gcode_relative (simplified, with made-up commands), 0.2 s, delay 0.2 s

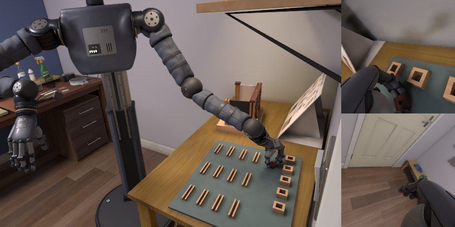R 483 -208 253, 0 0 -100, 100 0 0, 96, tips 15 -12 123, 21 106 124, 4 106 125, -13 107 122, -28 104 102. L 414 649 24, -1 2 -100, 29 -96 -2, 26, tips 15 -22 125, 24 -63 126, 7 -63 126, -10 -40 66, -21 -39 59. Base. Camera 1176 178 664, -90 7 -42, 12 99 -9

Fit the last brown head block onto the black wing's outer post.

T2 G91 G1 X-13.6 Y-2.4 Z32.3 A0.0 B0.0 C-0.3 S9.4
T2 M100 (thumb) -0.3 -1.5 -0.2
T2 M100 (index) -0.1 2.6 -0.7
T2 M100 (middle) 0.2 1.2 -0.2
T2 M100 (ring) 0.0 0.0 -1.8
